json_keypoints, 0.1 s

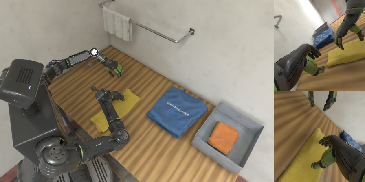R 439 163 874, 0 1 -100, 92 40 1, 81, tips 15 -1 124, 21 95 125, 4 95 125, -13 95 122, -28 94 107. L 523 316 957, 20 -29 -94, -54 77 -35, 40, tips 14 -19 124, 21 -74 125, 4 -74 125, -13 -75 121, -28 -77 109. Base. Camera 199 -600 1924, 31 57 -76, 88 -48 0
{"right": {"points": [438.3, 161.5, 994.3, 392.5, 143.0, 873.9, 485.1, 183.3, 874.8], "thumb": [14.8, -1.2, 124.4], "index": [20.6, 94.8, 125.3], "middle": [3.5, 94.8, 125.0], "ring": [-12.6, 95.1, 121.7], "little": [-27.6, 93.9, 107.4]}, "left": {"points": [499.1, 350.8, 1068.8, 506.8, 338.8, 945.9, 539.2, 292.6, 967.2], "thumb": [14.5, -19.2, 124.2], "index": [21.0, -74.5, 125.2], "middle": [4.0, -74.5, 125.1], "ring": [-13.0, -75.0, 121.4], "little": [-27.7, -76.9, 109.1]}, "base": [0.0, 0.0, 0.000]}

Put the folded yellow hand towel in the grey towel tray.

{"right": {"points": [445.2, 162.8, 985.8, 398.3, 146.8, 865.1, 494.1, 182.4, 866.4], "thumb": [14.9, -0.9, 124.4], "index": [20.8, 95.6, 125.3], "middle": [3.6, 95.0, 125.0], "little": [-27.7, 95.7, 106.4]}, "left": {"points": [499.2, 350.8, 1068.4, 506.8, 338.9, 945.5, 539.3, 292.6, 966.9], "thumb": [14.6, -18.9, 124.2], "index": [21.0, -74.6, 125.2], "middle": [4.0, -74.7, 125.1], "ring": [-12.9, -75.0, 121.4], "little": [-27.7, -77.1, 109.1]}, "base": [-0.1, -0.1, 0.000]}
